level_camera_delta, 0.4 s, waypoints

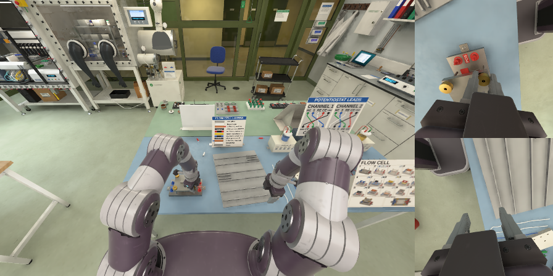R 310 695 313, 0 100 1, -1 -1 100, 64. L -84 776 389, 0 100 0, -41 0 -91, 25. Base. Camera 868, 0 69 72, 100 0 0

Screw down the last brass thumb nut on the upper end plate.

R500500500500500501500 L500499500500501500511 B500500500
